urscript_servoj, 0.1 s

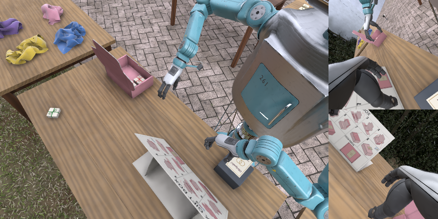R joints 40 77 -64 128 33 -38 44, 412 -264 940, 13 6 -99, 89 43 14, 72, tips 15 3 124, 21 90 126, 4 91 125. L joints 23 31 -34 132 44 -85 -15, 357 97 957, 13 5 -99, -37 93 0, 65, tips 15 -7 124, 21 -86 126, 4 -87 125. Torso joints 368. Base. Camera 686 255 1669, -24 -50 -83, -92 38 4
servoj([0.6970, 1.3380, -1.1090, 2.2291, 0.5829, -0.6572, 0.7647]) # right
rq_move(63) # right
set_thumb([0.015, 0.003, 0.124]) # right
set_index([0.021, 0.090, 0.126]) # right
set_middle([0.004, 0.091, 0.125]) # right
servoj([0.3962, 0.5389, -0.5958, 2.3105, 0.7704, -1.4822, -0.2532]) # left
rq_move(83) # left
set_thumb([0.015, -0.007, 0.124]) # left
set_index([0.021, -0.086, 0.126]) # left
set_middle([0.004, -0.087, 0.125]) # left
set_torso([0.368])
set_base([0.000, 0.000, 0.0000])

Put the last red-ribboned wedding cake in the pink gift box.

servoj([0.6973, 1.3389, -1.1096, 2.2260, 0.5861, -0.6531, 0.7620]) # right
set_index([0.021, 0.090, 0.125]) # right
set_middle([0.004, 0.090, 0.125]) # right
servoj([0.3989, 0.5360, -0.5982, 2.3083, 0.7686, -1.4842, -0.2524]) # left
set_index([0.021, -0.087, 0.126]) # left
set_base([-0.004, 0.018, 0.0000])
